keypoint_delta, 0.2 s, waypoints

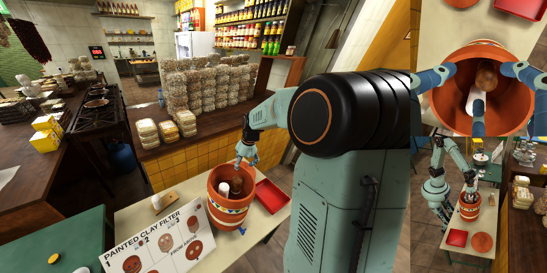R 187 503 485, 1 99 13, 30 12 -95, 65, tips 0 -41 146, 35 20 146, -35 20 147. Base. Camera 889, 0 58 82, 100 0 0

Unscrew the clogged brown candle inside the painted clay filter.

R488505485497510481494494470t500499500i500500500m500500500 B500500500
